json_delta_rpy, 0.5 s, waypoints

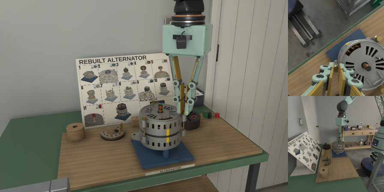R 847 208 183, -1 0 -100, 69 72 -1, 11. Camera 245 492 470, 90 -23 -36, -26 -97 -2

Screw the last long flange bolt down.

{"arm": {"position": {"x": 0.1, "y": 0.0, "z": 0.0}, "rotation": {"roll": 0.0, "pitch": -0.1, "yaw": -46.2}, "grip": 0.00}}
